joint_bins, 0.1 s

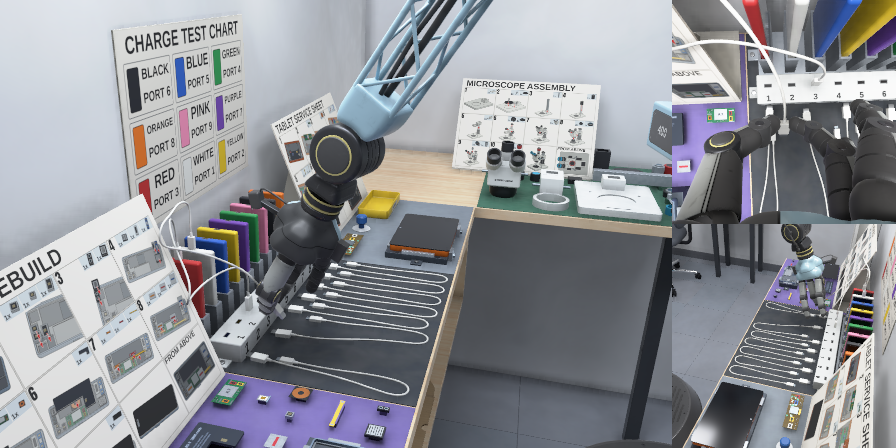R joints -38 57 -28 102 52 7 82, 804 156 100, 41 -13 -90, -29 -96 0, 9, tips 0 -17 175, 30 95 177, 0 16 177, -30 94 176. Torso joints 601. Base. Camera 640 1053 574, 7 -93 -36, -100 -8 1

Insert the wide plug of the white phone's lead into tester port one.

117 133 119 128 134 123 138 0 128 128 128 128 128 128 128 128 128 128 128 128 128 128 128 128
